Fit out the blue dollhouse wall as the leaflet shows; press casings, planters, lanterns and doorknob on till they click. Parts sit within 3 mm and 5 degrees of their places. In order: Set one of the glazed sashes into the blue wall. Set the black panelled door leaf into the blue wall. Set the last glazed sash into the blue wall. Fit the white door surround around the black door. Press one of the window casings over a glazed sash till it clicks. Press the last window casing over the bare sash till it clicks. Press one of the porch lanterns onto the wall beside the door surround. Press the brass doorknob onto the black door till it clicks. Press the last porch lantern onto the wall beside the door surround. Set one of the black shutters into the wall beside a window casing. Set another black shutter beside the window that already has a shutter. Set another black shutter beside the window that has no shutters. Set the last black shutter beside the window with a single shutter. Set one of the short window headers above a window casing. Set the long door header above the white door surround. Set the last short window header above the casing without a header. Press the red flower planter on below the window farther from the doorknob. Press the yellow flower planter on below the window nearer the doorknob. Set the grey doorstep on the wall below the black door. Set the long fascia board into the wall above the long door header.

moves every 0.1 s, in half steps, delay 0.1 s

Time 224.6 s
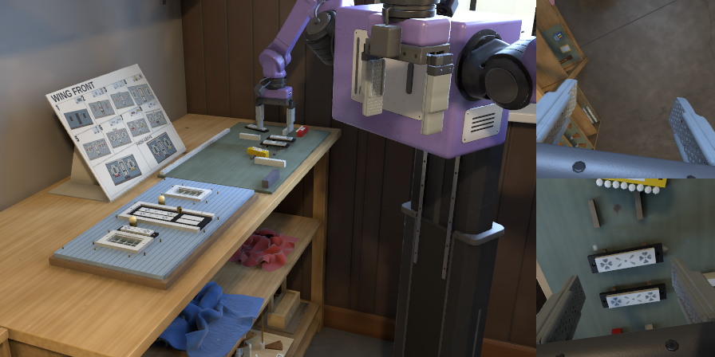C522 R505634686500600500407500536088e544512654 L543555434500600500556500417094e626516431

R497534497
R497548497
R497546499
R499540498
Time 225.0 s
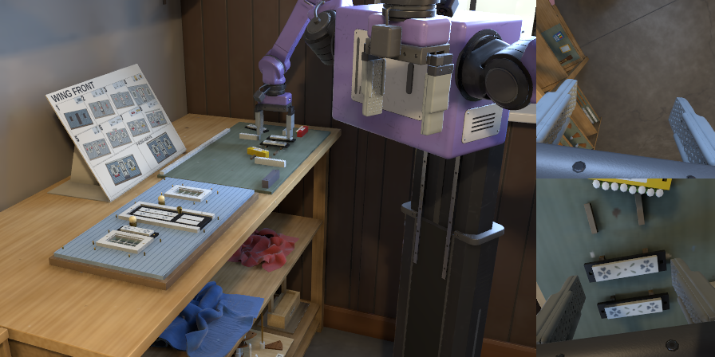C522 R505641686500600500407500536088e542517657 L543555434500600500555500417094e626516431

R499530498
R500516500
hold
hold
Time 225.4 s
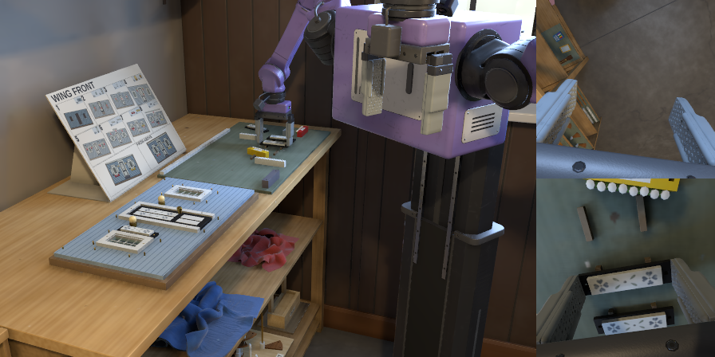C522 R505645686500600500407500536088e541519659 L543555434500600500556500417094e626516431

hold
R500500500500500500460
R500500500500500500460
R500500500500500500460
R502500499500500500490
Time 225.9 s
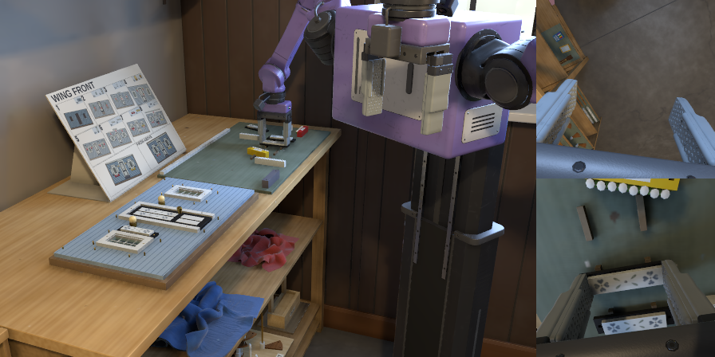C522 R505645686500600500407500536071e540519659 L543555434500600500556500417094e626516431

R502488499500500500490e500490494
R500466500500500500490e510476486
R493446486e511458477
R480440456e504448471
R466450423e484444467
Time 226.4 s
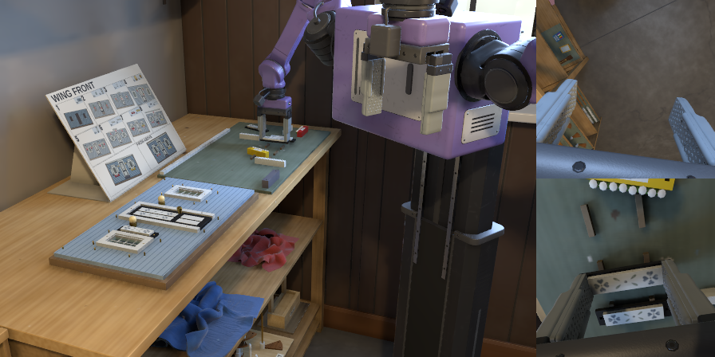C522 R505640685500600500407500536071e542516656 L543555434500600500556500417094e626516431

R453468398e463450469
R446484384e445460471
R444496378e432468471
R444500378e425474469
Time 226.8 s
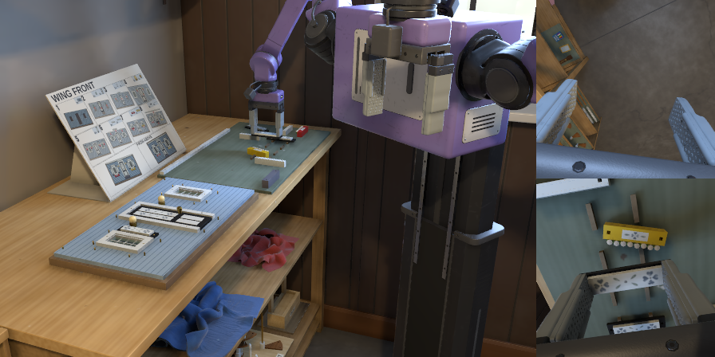C522 R497633670500600500407500536071e536506651 L544555433500600500556500417094e626515431

R444500378e423478468
R444500378e420482465
R445500375e419486463
R445500377e420492461
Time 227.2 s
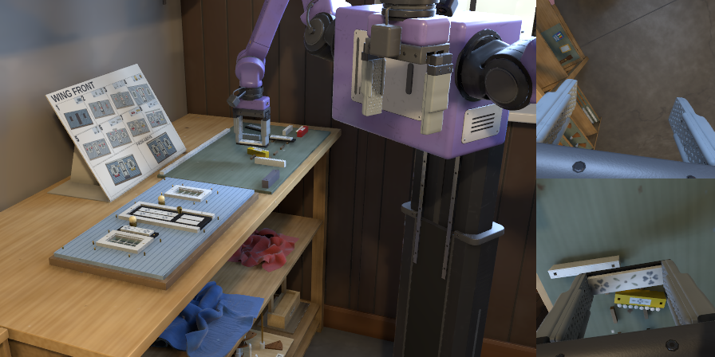C522 R487633648500600500407500536071e522502645 L543555434500600500555500417094e626516431

R445500377e424496459
R445500377e437508472
R445500377e453528500
R444500378e468552529
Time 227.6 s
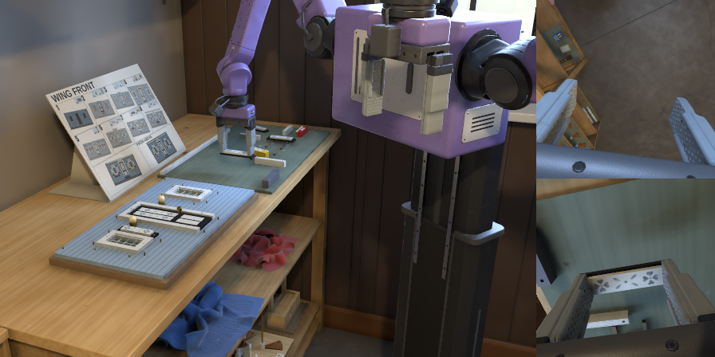C522 R476633624501600500407501536071e506502638 L543555433500600500555500417094e626516431

R442500379e464570541
R442500379e459590545
R442498379e453612547
R442498379e450644543
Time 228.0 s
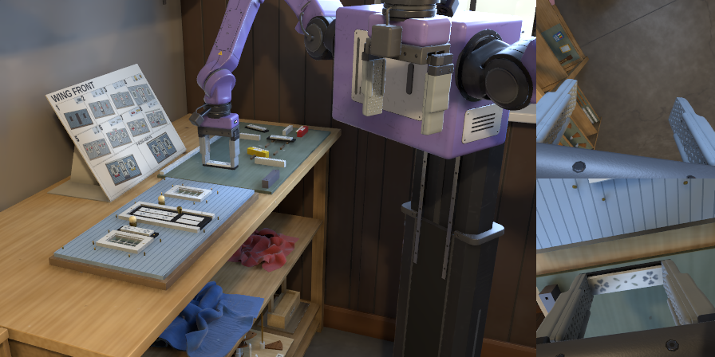C522 R466633602501600500407501536071e499517646 L544555434500600500555500417094e626516431

R442498379e453678540
R442500380
R444500380
R446500379e451702445
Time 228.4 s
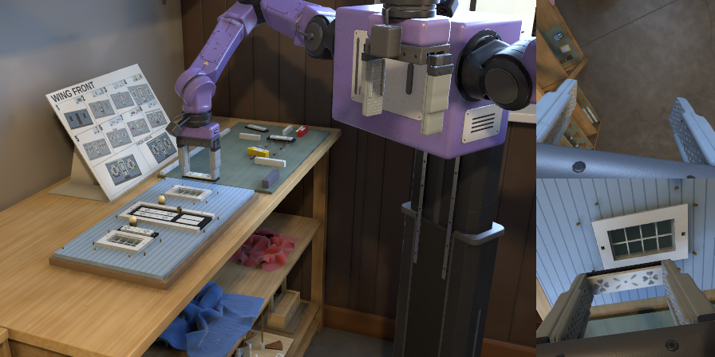C522 R456633581500600500407501536071e491552650 L543555434500600500555500417094e626516431

R447500375e441648413
R446500373e433590395
R446500373e432556386
R445500375e441542383
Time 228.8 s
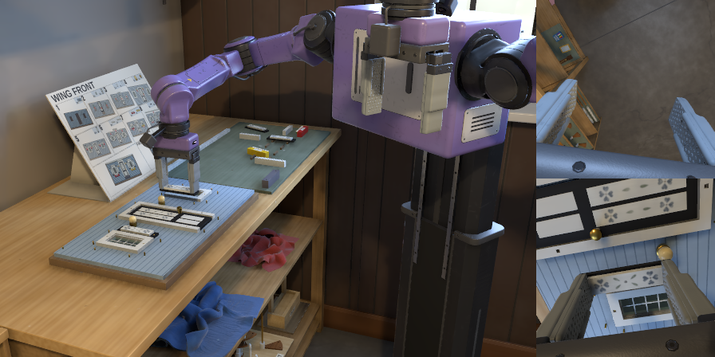C522 R446633560501600500407501537071e480573633 L543555434500600500555500417094e626516431

R445500377e450536378
R444500380
R444502380
R444502380
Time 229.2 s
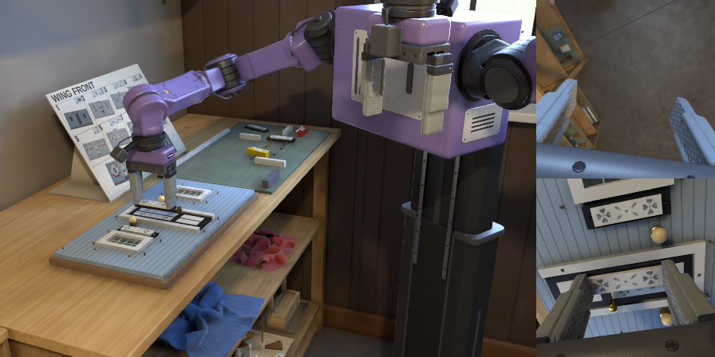C522 R437633540501600500407501536071e473578616 L543555434500600500556500417094e626516431

R447504381
R451508392
R456516407
R464526430
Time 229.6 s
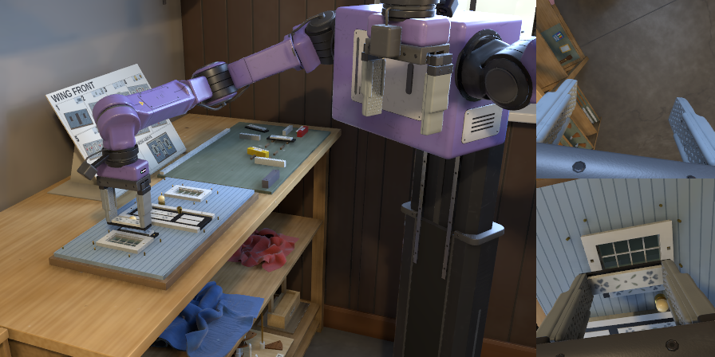C522 R428633519501600500407501536071e469578592 L543555433500600500556500417094e626516431

R475534454
R485530476
R491522493
R496510501
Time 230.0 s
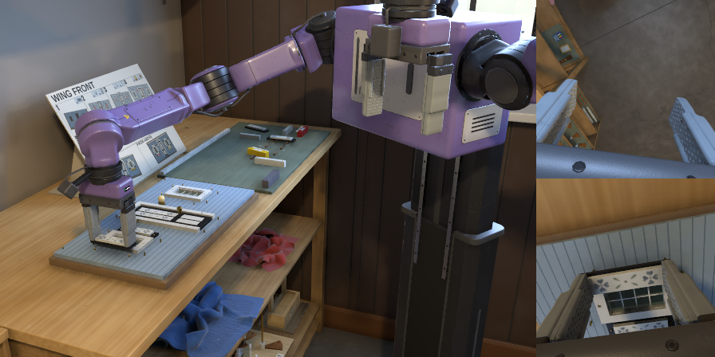C522 R423638509501600500407501536071e470577577 L543555433500600500555500417094e626516431

hold
hold
hold
R498504501
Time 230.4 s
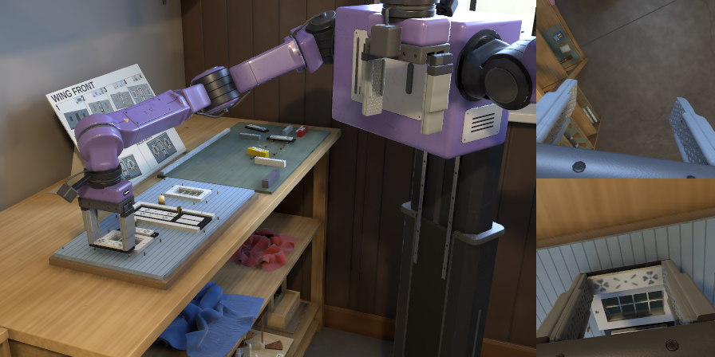C522 R422639509500600500407500536071e470577578 L543555434500600500555500417094e626516431

R496506499501500502500
R496508499
R498508501
R500510500
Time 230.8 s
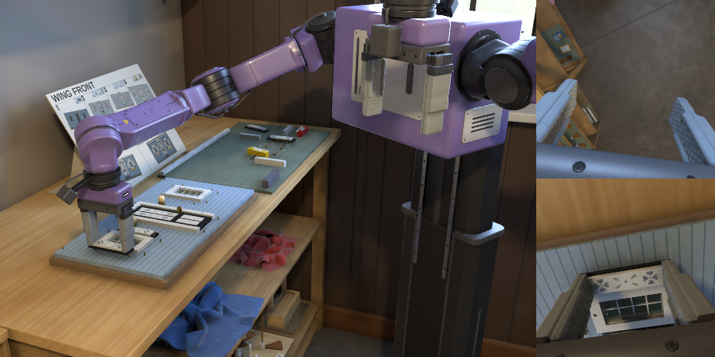C522 R422640509499600500407499536071e471578577 L543555433500600500556500417094e626516431

R500512500
R500512500
R500510500
hold
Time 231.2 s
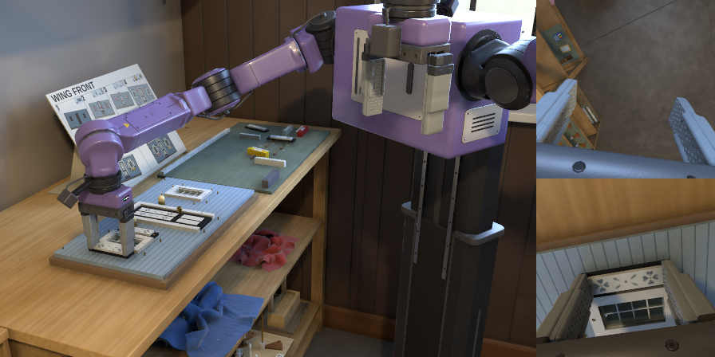C522 R422642509499600500407499536071e471578577 L544555433500600500556500417094e626516431

hold
hold
R500500500500500500517
hold
hold
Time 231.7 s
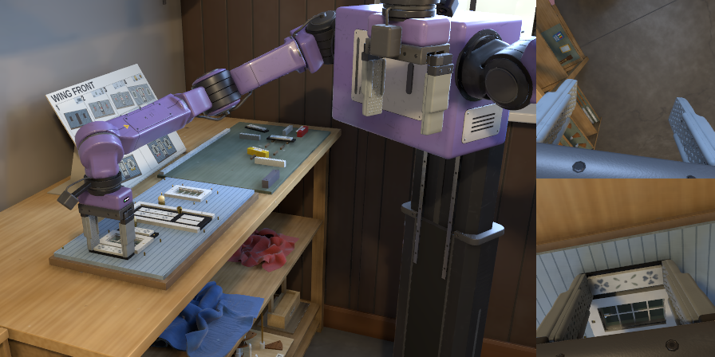C522 R422643509500600500407500536086e471579576 L543555434500600500555500417094e626516431

R500500500
R501488502
R501468504e495496510
R511456524
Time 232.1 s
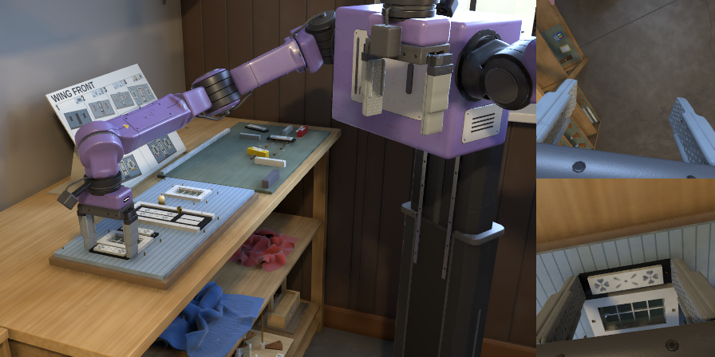C522 R422642509500600500407500536088e471578577 L543555433500600500556500417094e626516431

R525460557
R541474591
R551488613
R555496623
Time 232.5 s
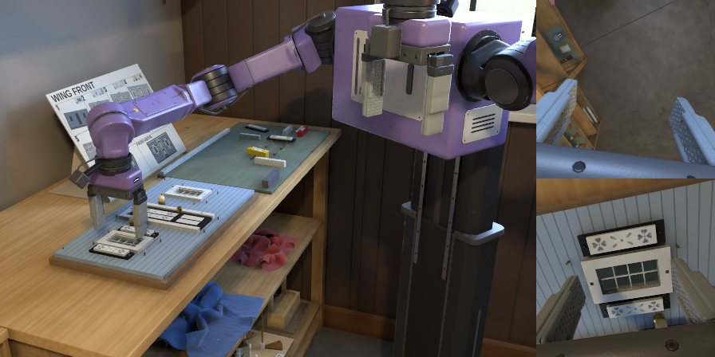C522 R426635519499600500407499536088e469579589 L543555433500600500556500417094e626516431

R557500624e521500637
R556500622e530494632
R558500621
R556500622
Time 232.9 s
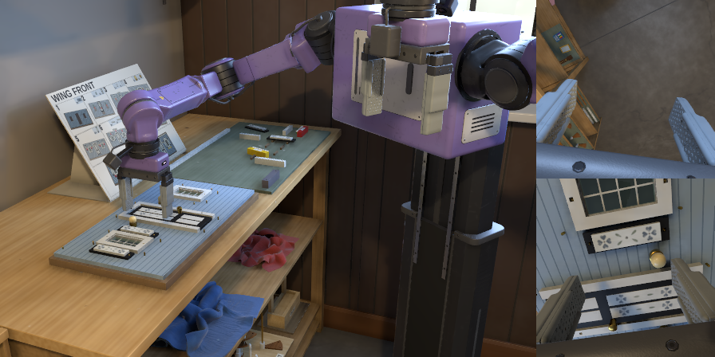C522 R436635540499600499407499536088e472579614 L543555433500600500555500417094e626516431

R557500624e543438621
R557500624e547418613
R557500624
R557500624
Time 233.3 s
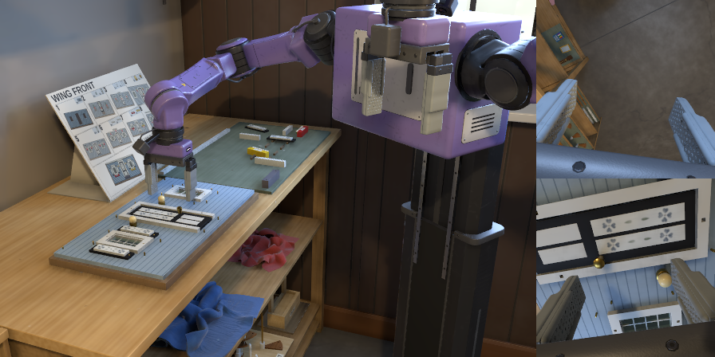C522 R446635562498600500407499536088e480570635 L543555434500600500556500417094e626516431

R557502624
R557500624
R556500622
R556500622
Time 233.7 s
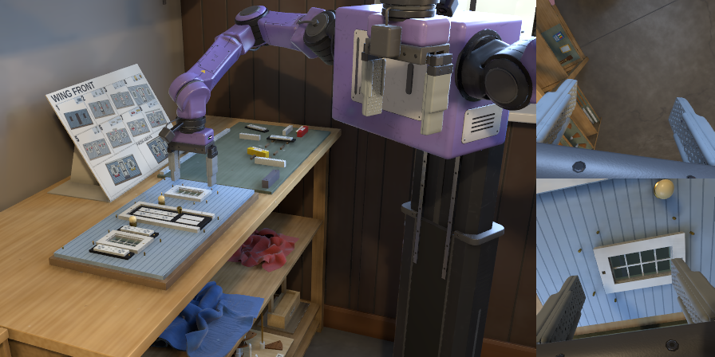C522 R456635583499600500407499536088e492552651 L543555434500600500556500417094e626516431

R556500622e587392530
R556498622e590400521
R556498622e589410511
R556498620e589422504
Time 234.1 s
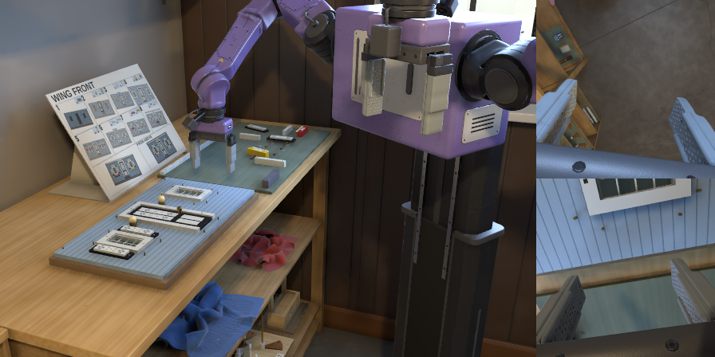C522 R466635604499600500407499536088e507532657 L543555434500600500556500417094e626516431

R556500620e584432498
R554500621e583442494
R554500621e578450491
R556498620e573460489
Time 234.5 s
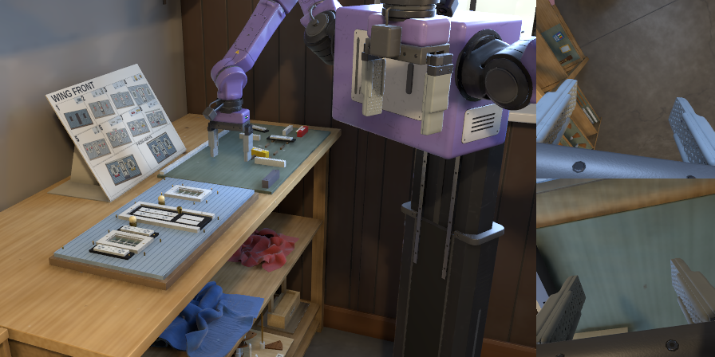C522 R476635626499600500407499536088e523519657 L543555434500600500556500417094e626516431

R556498620e560462485
R556500622e555472487
R555500623e554484489
R555500623e556496495
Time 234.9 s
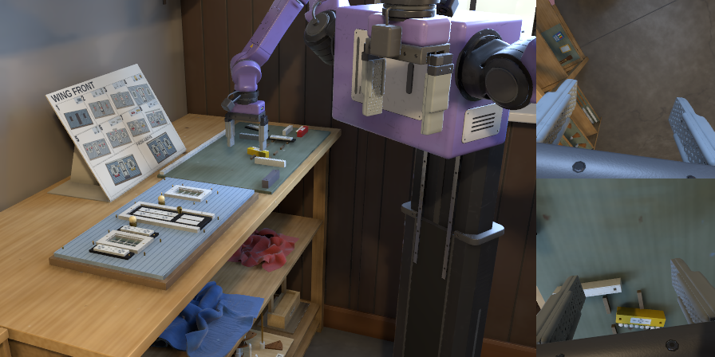C522 R486634647499600500407499536088e535513655 L543555434500600500556500417094e626515431

R554498621
R556498620e547508500
R556500620e528504501
R556500620e513504502
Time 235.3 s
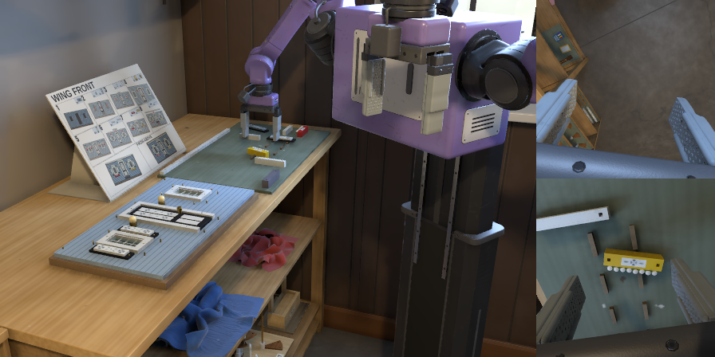C522 R497634671499600499407499536088e546513655 L544555434500600500556500417094e626516431

R553500619e510510505
R550498610e513518508
R545498596e505518509
R537498580e494512506
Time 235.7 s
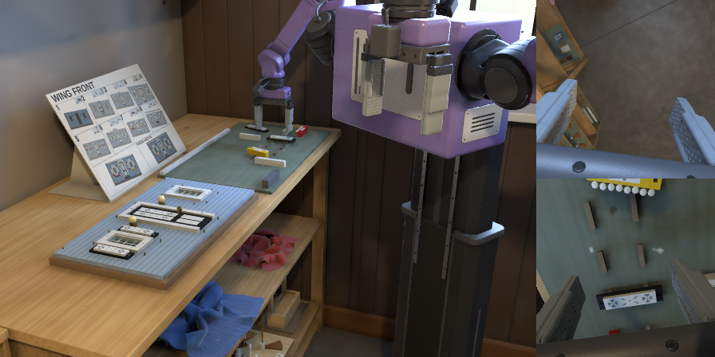C522 R506634691499600499407500536088e548516656 L543555434500600500555500417094e626516431

R529500562e483506506
R517500541e484502504
R507500521
hold
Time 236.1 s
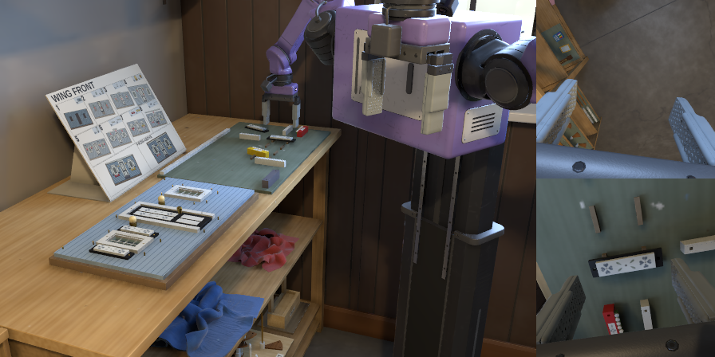C522 R510634699499600500407500536088e546516656 L543555434500600500556500417094e626516431

hold
hold
R502516499
R501534497499500498500
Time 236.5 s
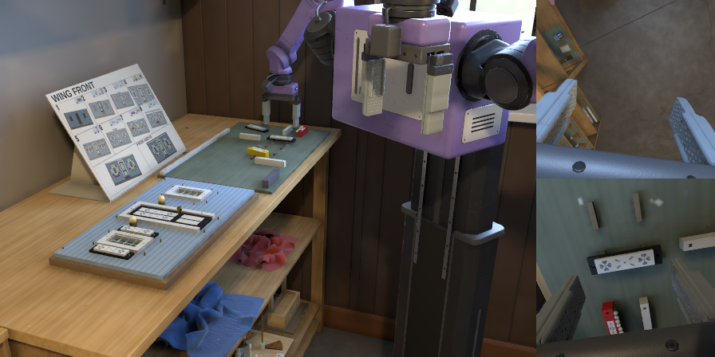C522 R510634699499600500407499536088e546517657 L543555434500600500556500417094e626516431

R501548497
R500548500
R500540500
R500528500
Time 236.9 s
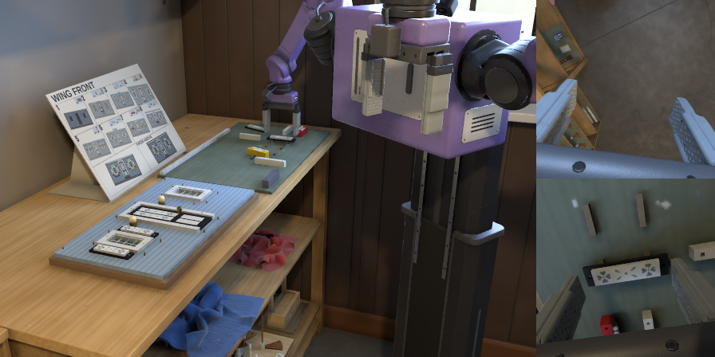C522 R510643699500600499407500536088e544522660 L543555434500600500555500417094e626516431

R502516499
hold
hold
hold
R500500500500500500460
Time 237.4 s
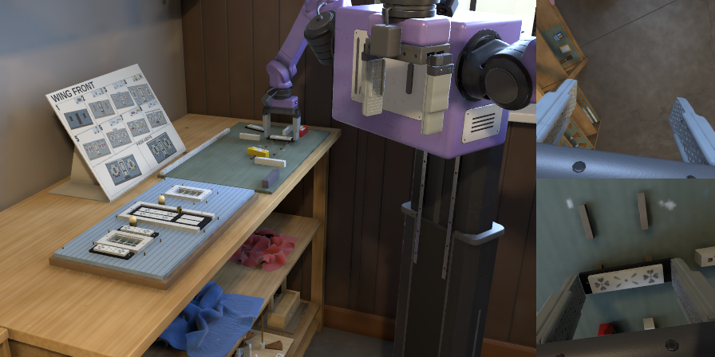C522 R510645699500600500407500536088e544524660 L543555434500600500556500417094e626516431

R500500500500500500460
R500500500500500500460
R499500498500500500490
R499488498500500500490
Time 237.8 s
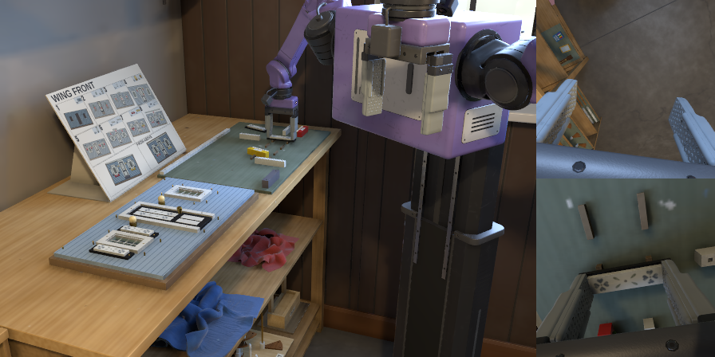C522 R510645699500600500407500536071e544524660 L543555434500600500556500417094e626516431

R500468500500500500490e502474489
R493448487
R481440460
R466448427
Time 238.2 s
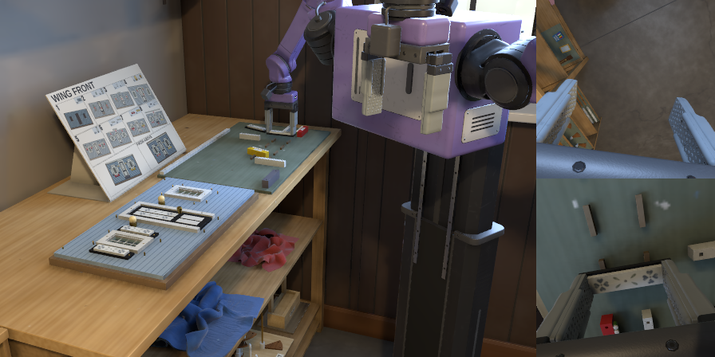C522 R510639698500600500407500536071e544520659 L543555434500600500555500417094e626516431

R452466402
R446484390e456452473
R442496385e444458473
R443500382e435464472
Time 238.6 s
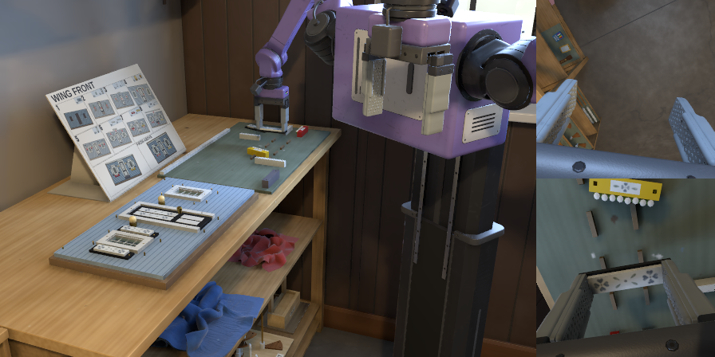C522 R500633679500600500407500536071e537508652 L543555433500600500556500417094e626515431

R443502382
R443500382
R443500382e427478467
R443500382
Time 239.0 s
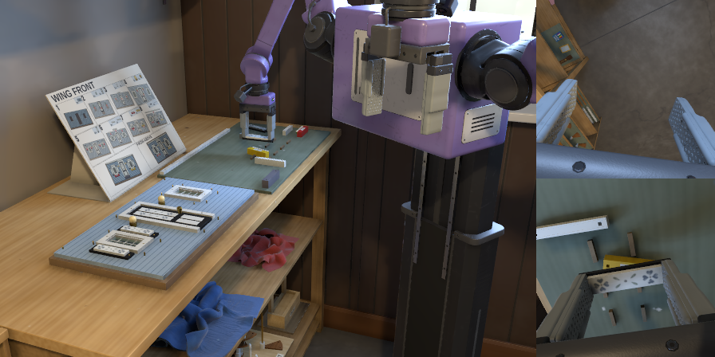C522 R490633659501600500407500536071e525503647 L543555434500600500556500417094e626516431

R441500383
R441500383e422486456
R443500382
R446500384
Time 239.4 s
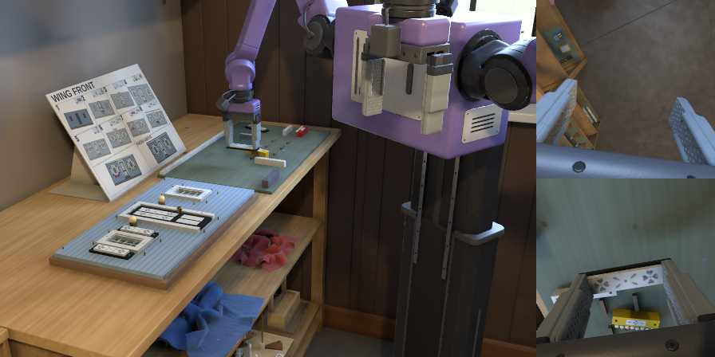C522 R481633641501600500407501536071e515501641 L543555434500600500555500417094e626516431

R445500382e441506466
R443500382e453518487
R441500383e464536513
R442500385e469554532
